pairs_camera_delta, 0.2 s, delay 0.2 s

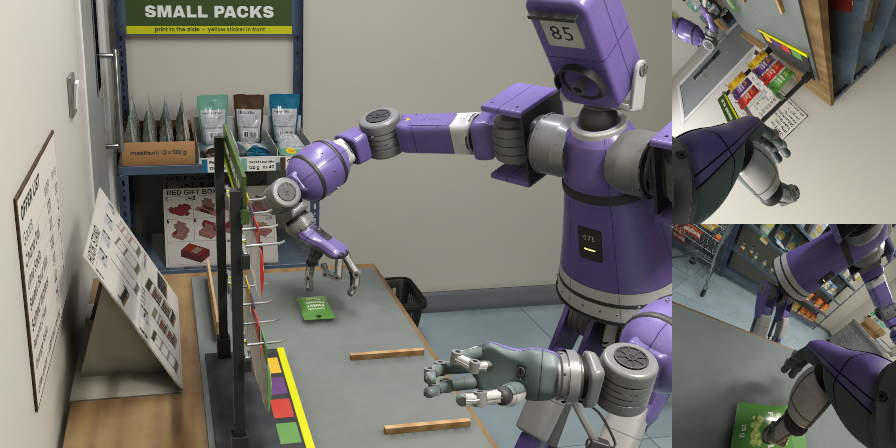R -11 135 1828, 0 98 22, 96 6 -26, 77, tips 15 0 124, 24 93 125, 6 93 125, -10 40 66. L 136 200 1020, -81 6 -58, 58 16 -80, 40, tips 15 -19 125, 24 -74 125, 7 -74 125, -10 -40 66. Base. Camera 757, 2 -95 -31

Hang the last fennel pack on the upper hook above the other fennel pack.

R: position x=-27 y=+17 z=-2 rotation rx=+4.0 ry=-26.6 rz=-6.9 thumb thumb_x=+0 thumb_y=+0 thumb_z=+0 index index_x=+0 index_y=+0 index_z=+0 middle middle_x=+0 middle_y=-1 middle_z=+0 ring ring_x=+0 ring_y=+0 ring_z=+0 | L: position x=+0 y=+0 z=+0 rotation rx=+0.0 ry=+0.0 rz=+0.1 grip=+1 thumb thumb_x=-1 thumb_y=+0 thumb_z=+0 index index_x=+0 index_y=+0 index_z=+0 middle middle_x=+0 middle_y=+0 middle_z=+0 ring ring_x=+0 ring_y=+0 ring_z=+0 | base forward=+0 left=+0 turn_left=+0.0
